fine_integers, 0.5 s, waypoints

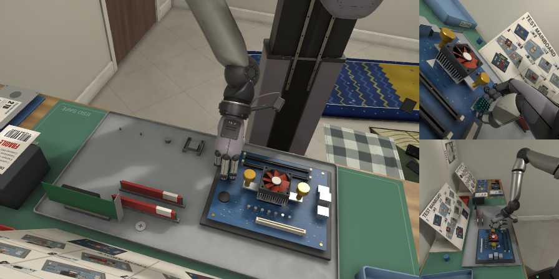R 429 -276 843, 8 0 -100, 97 -24 8, 20, tips 13 22 104, 20 54 105, 5 54 106, -8 37 47. Base. Camera 832 -347 1361, -69 4 -73, 0 100 6
42917,-27566,84284,24288,19095,936,1982,1292,2166,10435,2019,5431,10495,490,5385,10570,-837,3660,4711,0,0,0

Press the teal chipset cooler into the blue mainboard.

42904,-27523,84623,24217,19100,999,462,1329,3089,10229,1898,4962,10420,540,4897,10329,-836,3668,4713,0,13,1
